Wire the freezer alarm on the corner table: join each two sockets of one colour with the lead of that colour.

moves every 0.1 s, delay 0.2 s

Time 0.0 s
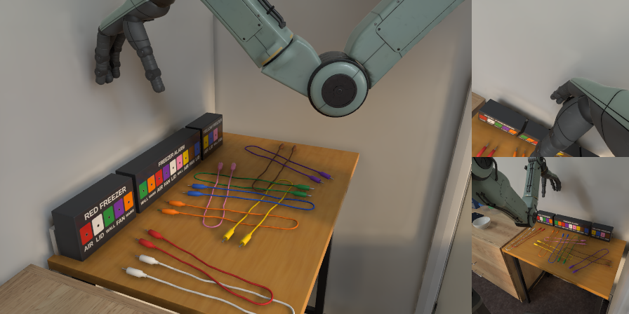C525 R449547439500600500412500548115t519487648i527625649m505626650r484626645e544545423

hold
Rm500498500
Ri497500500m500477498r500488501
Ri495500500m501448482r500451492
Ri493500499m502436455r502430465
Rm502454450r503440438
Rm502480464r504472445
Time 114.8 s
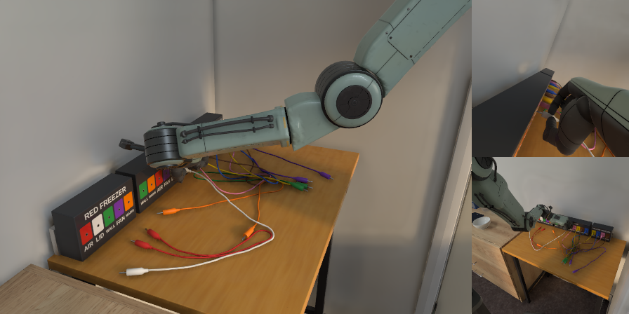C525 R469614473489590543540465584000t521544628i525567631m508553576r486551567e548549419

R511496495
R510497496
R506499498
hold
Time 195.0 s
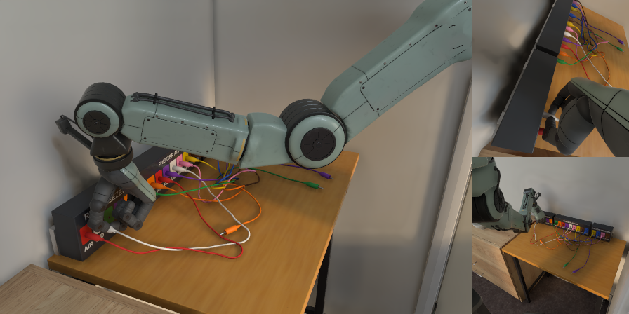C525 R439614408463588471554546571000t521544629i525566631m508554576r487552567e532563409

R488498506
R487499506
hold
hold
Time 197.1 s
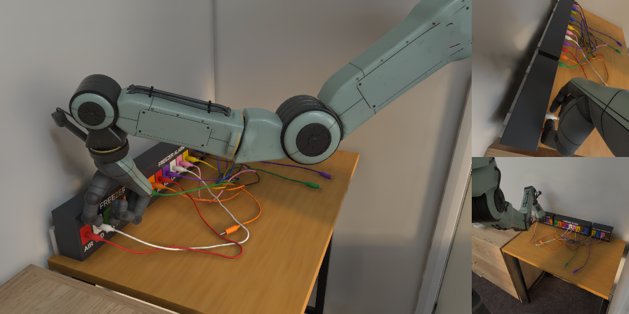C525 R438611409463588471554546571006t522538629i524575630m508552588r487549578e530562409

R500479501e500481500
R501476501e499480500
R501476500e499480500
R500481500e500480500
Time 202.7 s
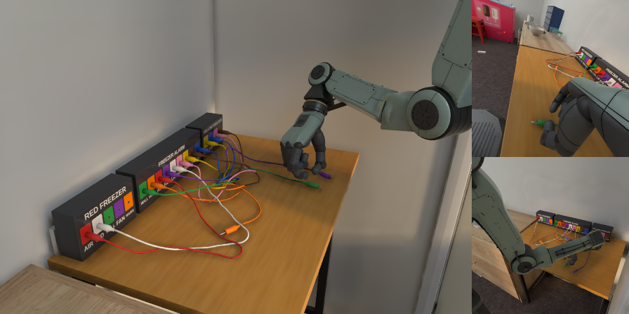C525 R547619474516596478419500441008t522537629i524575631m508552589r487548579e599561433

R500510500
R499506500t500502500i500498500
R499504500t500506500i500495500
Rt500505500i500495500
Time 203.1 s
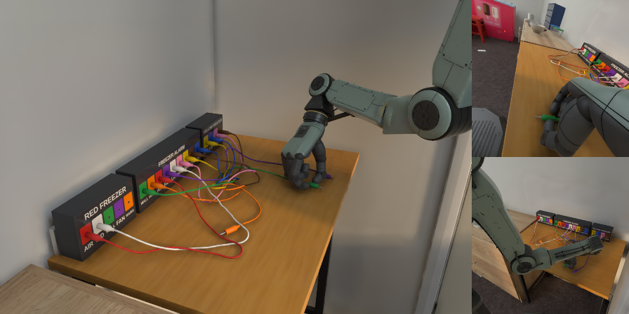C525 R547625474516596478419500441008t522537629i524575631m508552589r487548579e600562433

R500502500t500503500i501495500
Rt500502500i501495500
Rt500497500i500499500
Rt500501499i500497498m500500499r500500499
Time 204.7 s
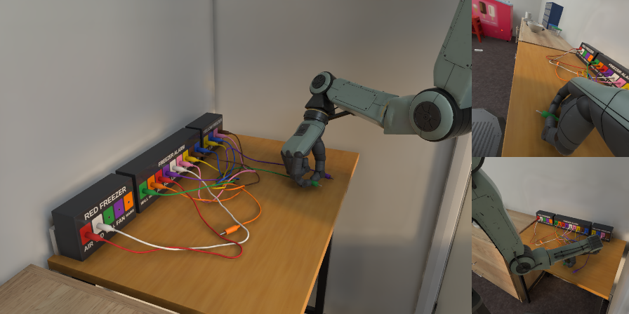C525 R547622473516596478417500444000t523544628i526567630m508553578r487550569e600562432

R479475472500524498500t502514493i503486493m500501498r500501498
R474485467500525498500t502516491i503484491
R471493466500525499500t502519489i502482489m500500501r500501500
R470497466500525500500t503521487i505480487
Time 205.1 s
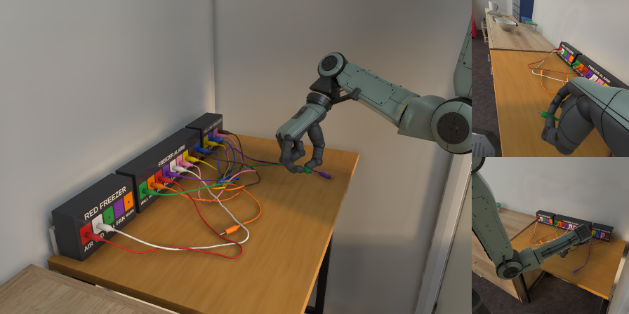C525 R539609463511596475404504473000t523543628i525567631m508554575r487551566e606563421

R471499468500524500500t503523485i505478485
R471500471499522499500
R472501474499521498500i505479485
R472501476499520498500r500500501
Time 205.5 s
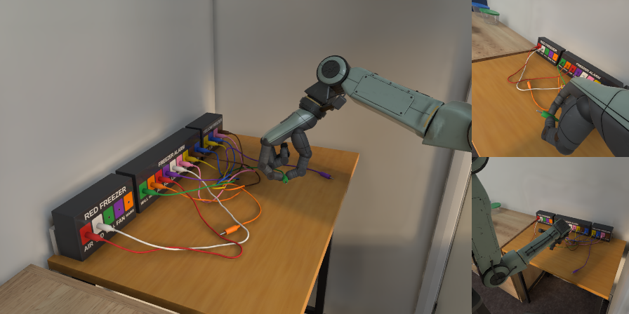C525 R526608448504596472401506509000t523544628i525566630m508554575r487552567e616563409

R473500477500519499500
R473500478501518500500
R472500478501518501500
R472499479501518502500
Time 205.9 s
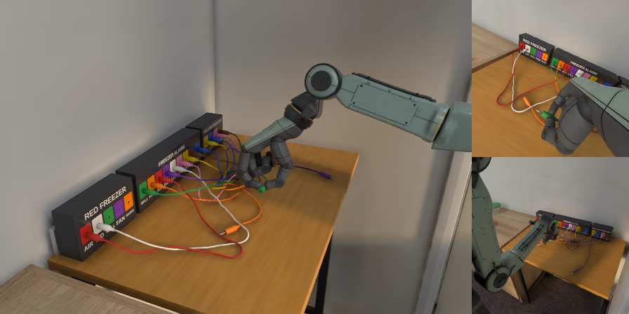C525 R513608438499596471408510538000t523544628i525566630m508554575r487552567e621562411

R471500480500519502500
R469500480500519501500
R466499479500519500500
R465500479499516500500
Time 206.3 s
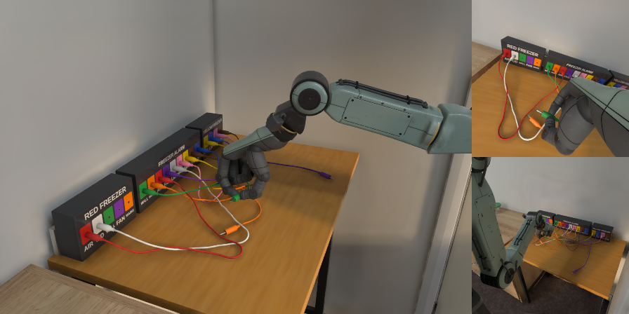C525 R500608429490596473422509562000t523544628i525566630m508554575r487552568e618563415

R464500480498512500500
R465499482499506499500
R467499484
R470500485
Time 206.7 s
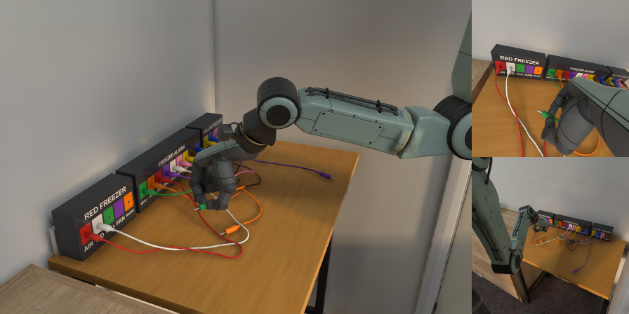C525 R484608420485596475437510577000t523544628i525566630m508554575r487552568e603563417

R473500487
R476499488500500501500
R479499490
R483499492t503522487i505479486
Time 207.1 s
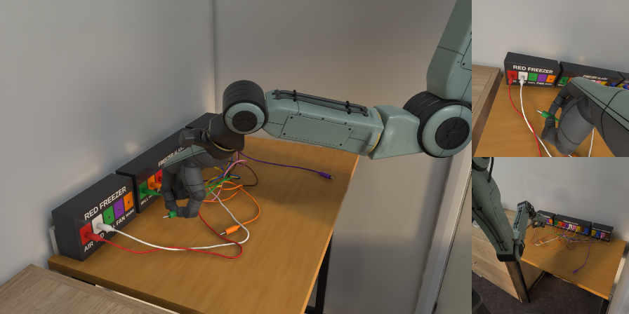C525 R471608414486596475437511577000t523544628i525566630m508554575r487552568e588561415

R487499493t502518489i504483489m500500499r500500499
R492500495t501514492i503486492m500501498r499501498
Rt501510495i502490495
Rm500501500
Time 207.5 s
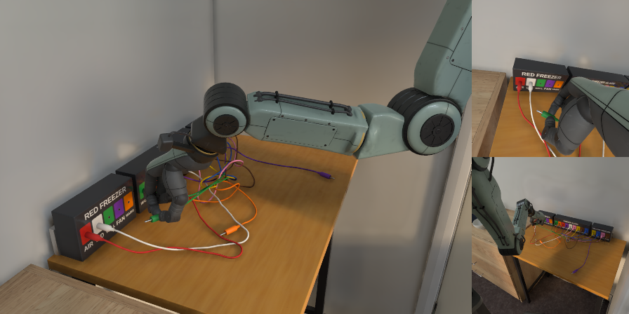C525 R464608410485596475438510577000t523544628i525566630m508554575r487552567e581559414

Ri502490494m500499501r500500501
R500500500500501500500
R497501501498504498500t501508496i502492496
R494502502497509496500t500507496i501493496m500500501r500499500
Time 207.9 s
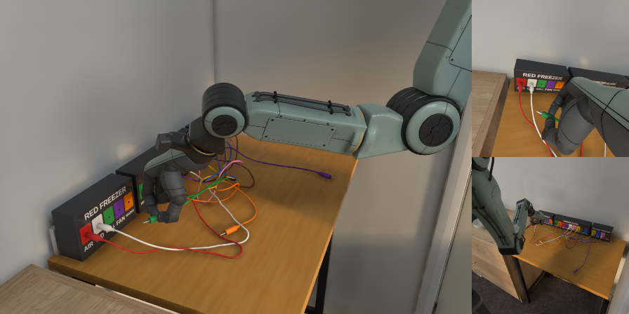C525 R464608410485596475438510577000t523543629i525567631m508554575r486553566e580559414

R491503503495515494500t501508496
R489504503493520493500i501492495
R489503502494523494500t502509495
R492502501495524496500t502510495i502491495r500500501
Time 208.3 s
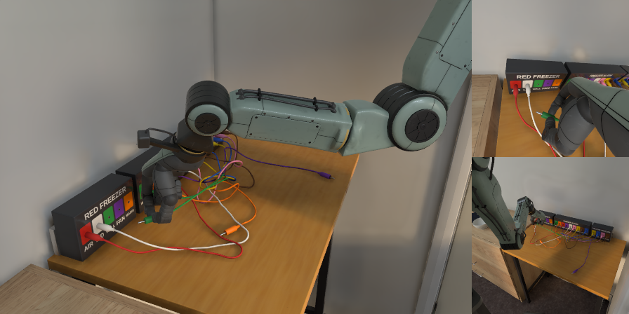C525 R461609411487595471453520586000t522543628i525567631m508554576r486552567e574557413

R495501501496525498500t502511495i502490495
R496501501496525498500
R495501500496525498500
R494502500495525499500
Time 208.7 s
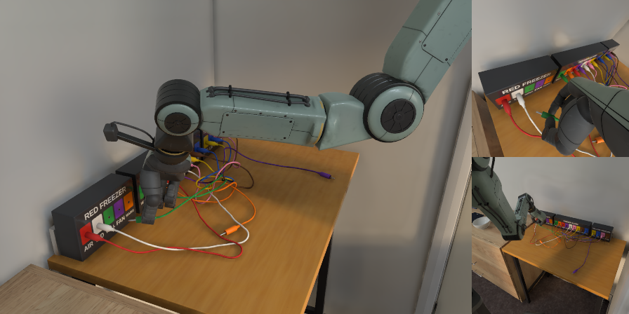C525 R457610411480593469489529595000t522543628i525567631m508554576r486552567e563552411

R492503501493525499500t502510495
R490504503492524500500
R489503503491520501500
R490503502491515501500t501509495i501492495
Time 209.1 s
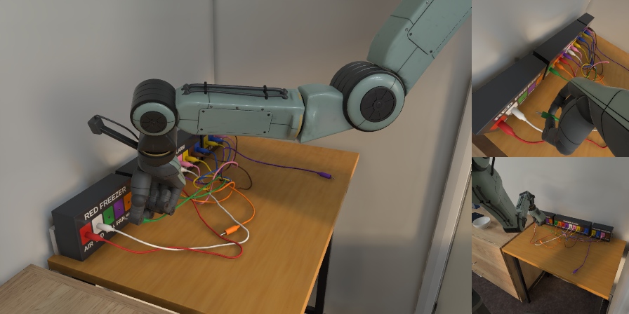C525 R454611412470591470526538589000t522543629i525567631m508554576r486552568e554547410

R491502503494509501500t501508496
R493500503t501507497i502492496
R496500501t501505498i501494498r500500499
Ri501493497
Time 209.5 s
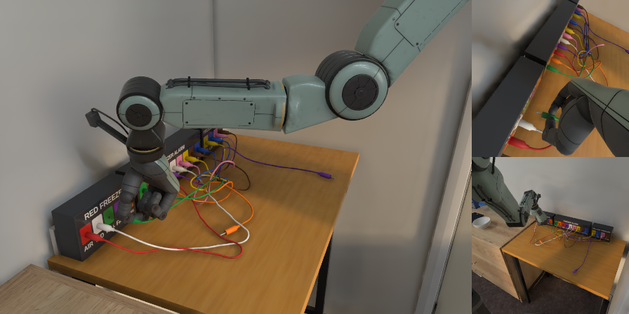C525 R449612413463587467542547577000t522543628i525567631m508554576r486552568e547543412

Rt501505498i501494498
hold
Ri501494497
R498501500501504500500r500500501
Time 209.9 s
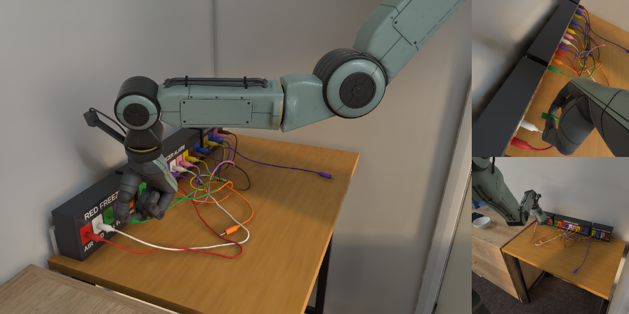C525 R449612414463587467542547578000t521543629i525567631m508554576r486552567e546542412

R495503501501508500500
R494503501501510500500t502507497i502493497
R494504501501511499500t502506497i501494497
R496502501500507499500t502507496i501493496
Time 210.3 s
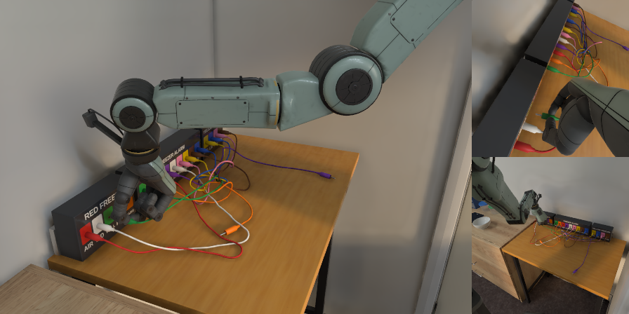C525 R447613414460587471548547574000t521542629i525567631m508554576r486552567e544541412

R499500500500503500500t502508496i501491496
Rt502507497i502493497
Rt502508496i502492496
Rt502510496i501490495
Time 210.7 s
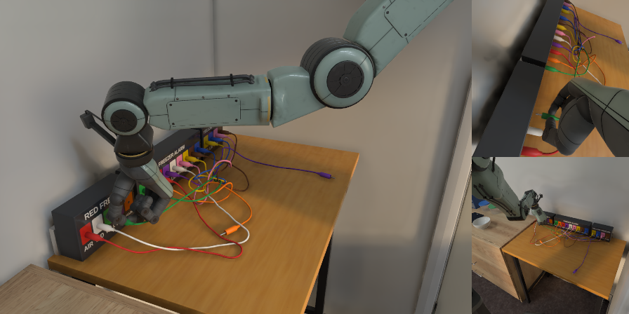C525 R446614415458587475555546570000t521543629i525567631m508554576r486552568e541538411

R499501500500501500500t502511495i501489494
R498501500500502500500t502511494
R496500501500502499500
R495500501
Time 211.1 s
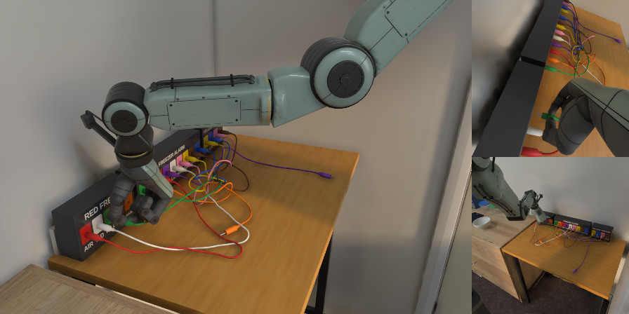C525 R446614415458587475555546570000t521543629i525567631m508554576r486552568e541538411

R495500501
R496500502
R496499502
R496499501
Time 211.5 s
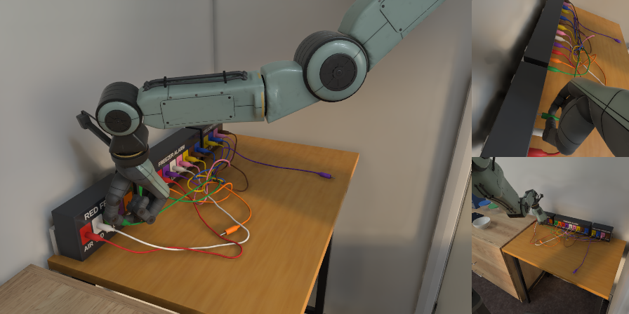C525 R444615415459588476556546569000t521543629i525567631m508554576r486552568e538535411

hold
hold
hold
Rt503514493i503486492
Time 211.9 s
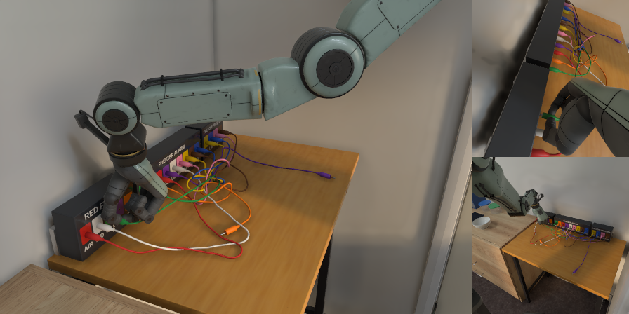C525 R443614416459588476556546569000t521543629i525567631m508554576r486552568e536534411

Rt504521488i504480487m500500501
R497500501t505525485i506476484
R496500502i506476483
R495500502t505525484i505476483
R494500503
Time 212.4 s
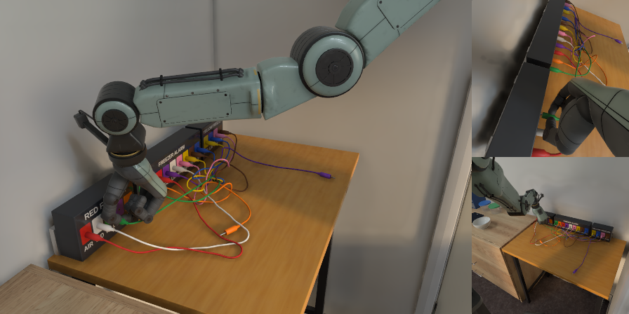C525 R443614416459588476556546569000t521544629i525567631m508554576r486552568e536533411

R492499504m500500499
R490498504
R489498504
R489498504
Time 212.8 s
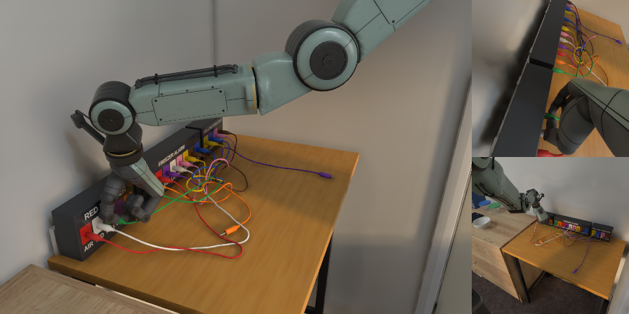C525 R441614417459588476556545569000t519544629i525567631m508554576r486552568e534531412

R490498504
hold
hold
R494499501t508521487i505478485m500500501
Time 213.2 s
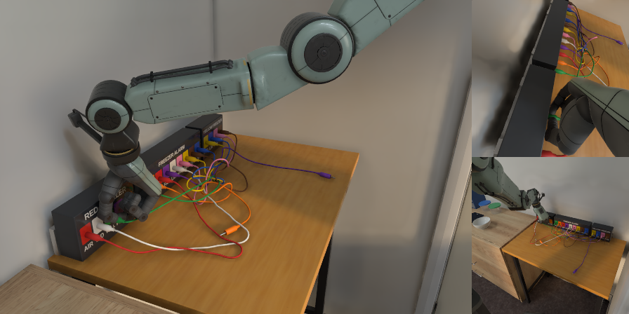C525 R440614417459588476557545569000t517545628i525567631m508554575r486552568e531528412

R497499500500500501500t506511493i502489492m500499506r501498505
R498499499t505499499i500502498m500497510r501497508
R499499499t504494501i499507500m500499509r500499507
R500498500t505493501i499507500m500500506r500499507
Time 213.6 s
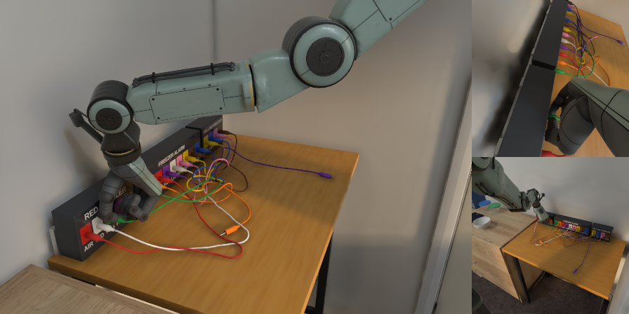C525 R440614417458588476556546569000t518544628i525567631m508553579r486550570e532530412

R502496500t502497501i499503500m500500504r500499505
R507488498501499500500t501497500i500503500m500500503
R512479497501497500500t500497500i500503500m500500503
R518482503501491499500
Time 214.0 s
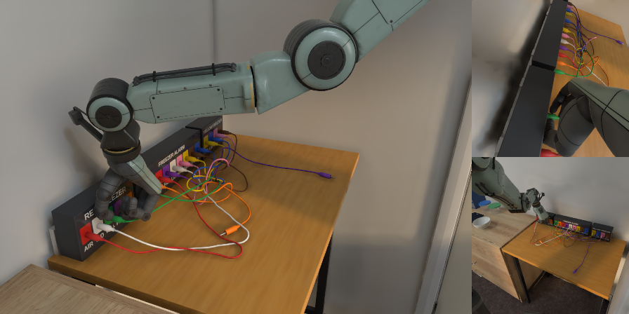C525 R440612417458588476556546569005t523539629i524574630m508552588r487548579e533531412

R524489511502485499500i500501500
R528495516502482499500
R532498520503479499500
R535499524503476500500
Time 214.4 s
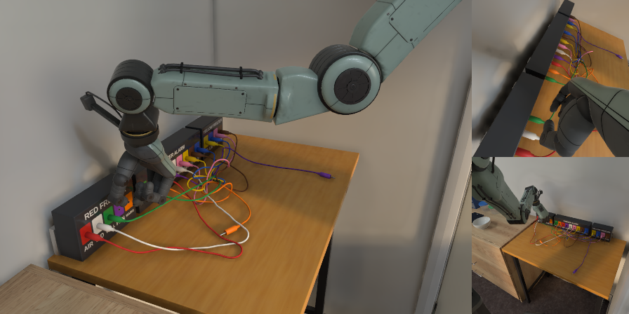C525 R449606419463589472544543579009t523536629i524577630m508552590r487548580e544541413

R539500527503473500500
R542500528503471500500
R543500529503472500500
R542500529504472501500
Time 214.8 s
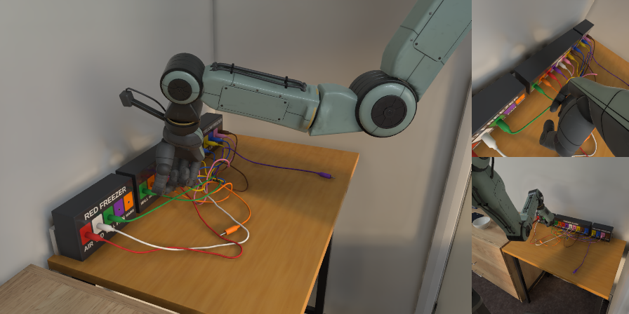C525 R466605429476590464511539591009t523536629i524577630m508552590r487548580e563553418

R540500527503472501500
R539500526503473501500
R538500525503474502500
R537500524502475502500
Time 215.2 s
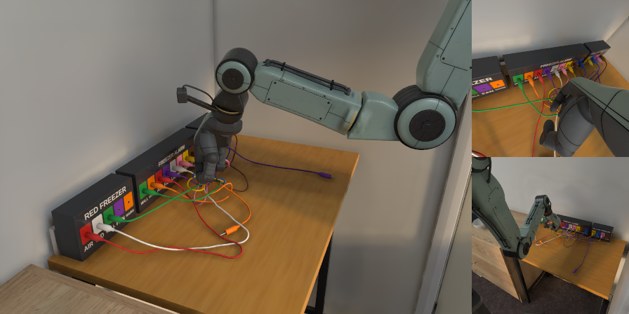C525 R485605442491592461471535589009t523536629i524577630m508552590r487548580e584560421

R536499524502475502500
R535499523502476502500
R534500522501476502500
R533500522501476502500
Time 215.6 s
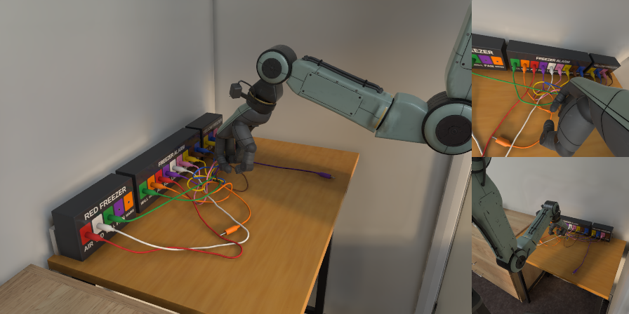C525 R502604453502593463437530572009t523536629i524577630m508552590r487548580e598563421

R534500523501476502500
R534500522501476502500
R535499523500476502500
R536499523500475502500
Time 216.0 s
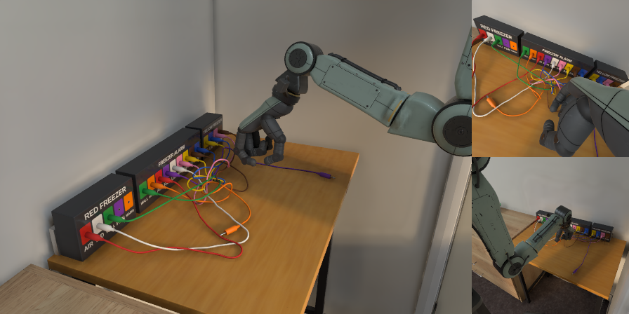C525 R517604463511594467414526545009t523536629i524577630m508552590r487548580e604563420

R536500524500474502500
R537500525500473502500
R540499526499474502500
R542499527498477502500
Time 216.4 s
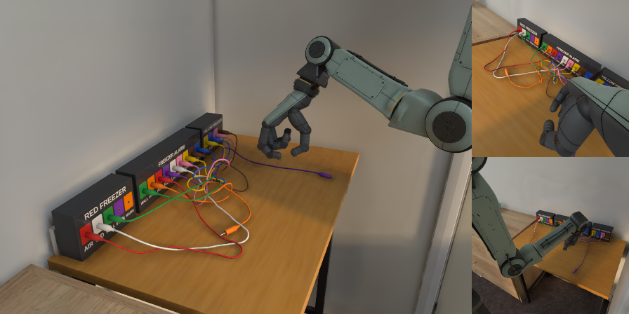C525 R534604474518595473403521509009t523536629i524577630m508552590r487548580e604563423

R540507525498479502500
R533519521498480501500
R524526515498481501500
R513526509499483500500
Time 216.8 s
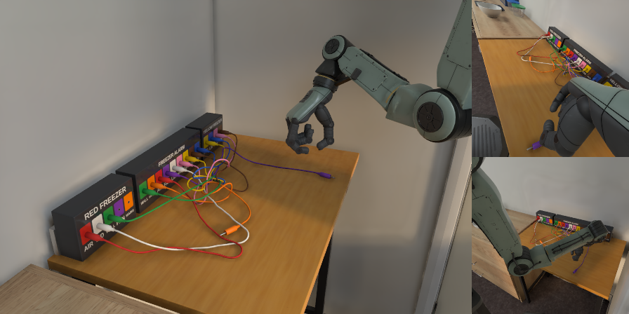C525 R552606485521595478404515475009t523536629i524577630m508552590r487548580e602562431

R505518504500488500500
R501507501500494500500
hold
hold
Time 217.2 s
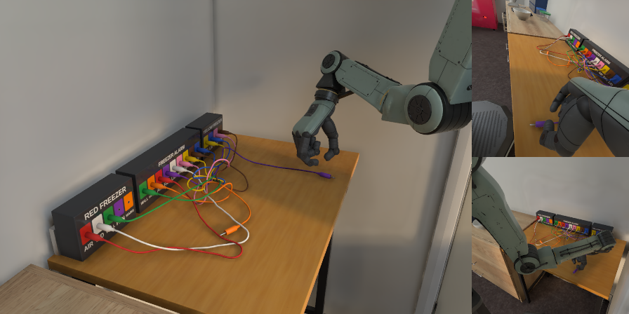C525 R557615489524595481412513455009t523536629i524577630m508552590r487548580e600561438

hold
R503511498499503503500
R507520496497505506500
R506520496498504504500
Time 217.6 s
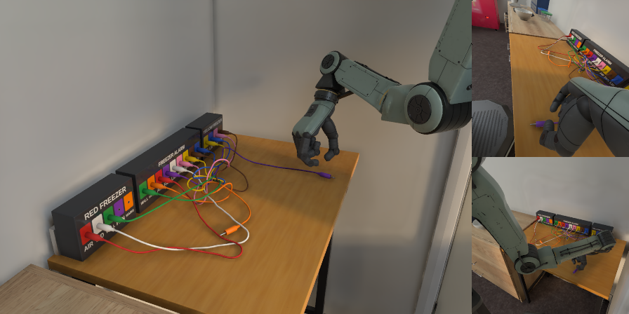C525 R557616489523595481412513455009t523536629i524577630m508552590r487548580e600561438

R502514499
R500510500
R499507501t500502500i500498500
R499504500t499505500i500495500
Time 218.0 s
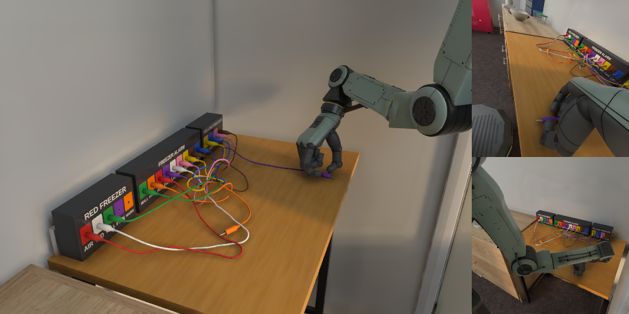C525 R559624487518596478409507459009t523536629i524577630m508552590r487548580e602561436

R500502500
Rt500503500i501496500
Ri500496501
R500502500i500496501
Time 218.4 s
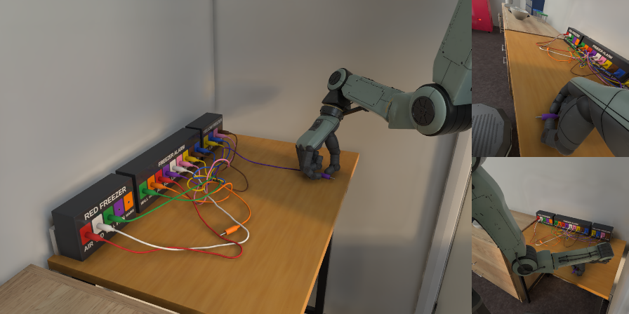C525 R558625487518596478409507458003t522540629i524573630m508552590r487548580e601561436

Rt500503500i500496501
R501502500t500501499i500499500m500500499
Rt501505497i501497498m500500497r500501497
Rt501509495i501493496m500499496r500500496
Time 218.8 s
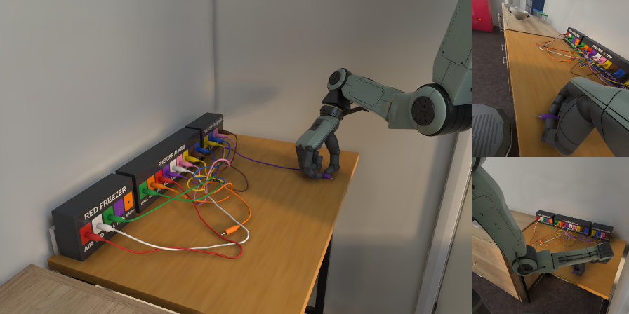C525 R558625487518596478409507458000t522541629i524569630m508552590r487548580e601561436

Rm500500496
Rt500509496i501492497m500500496r500500497
Rm500500496r500500497
Rm500500496r500500497
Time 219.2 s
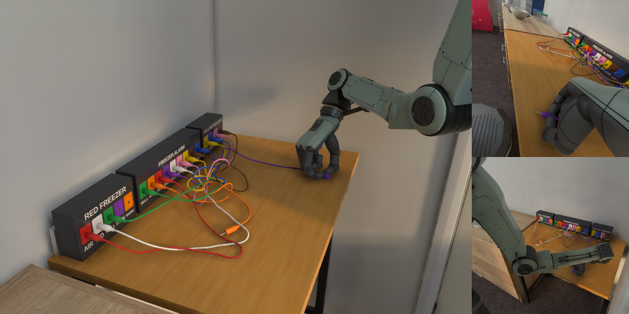C525 R558626487518596478409507458000t523543628i525568629m508552585r487548576e601561436

Ri502492496m500500496r500501497
Rt501510496i502490496m500500496r500501497
R501497500500501500500t502517491i503484491m500501497r500501497
R500491499500502500500t503522487i504479487m500501498r500501497
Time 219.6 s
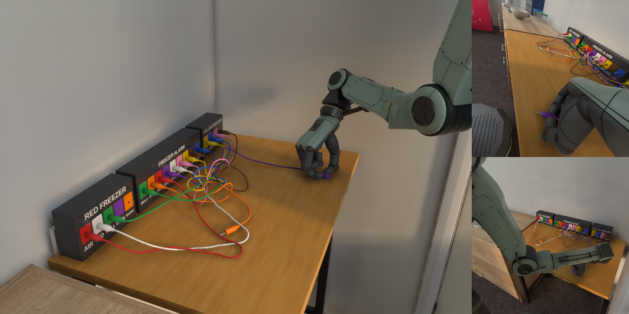C525 R558626487518596478409507458000t523543628i525568629m508552580r487549572e601561436

R497477494500506500500t502519489i503482489m500501498
R493464488500511500500t501516491i502484491m500501497r500501497
R487463479500516499500t501512494i502488494
R481469471500520499500t501514493i502486492m500501498r500502498
